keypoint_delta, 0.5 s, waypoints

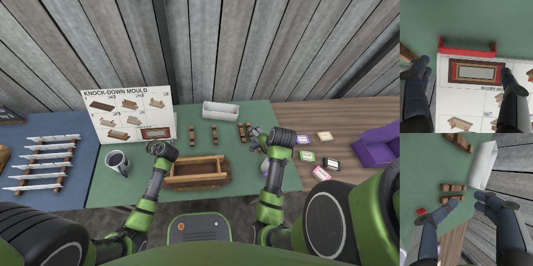R 261 719 415, -25 64 73, -31 -76 57, 28, tips 0 -23 146, 12 22 146, -12 22 146. L -218 816 428, -5 77 64, -100 0 -7, 126, tips 0 75 146, 12 -74 146, -12 -74 146. Base. Camera 1704, 0 86 51, 100 0 0

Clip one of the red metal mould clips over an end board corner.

R500500500501503497498496502t500500500i500500500m500500500 L501546498505500501496499501t500500500i500500500m500500500 B500500500
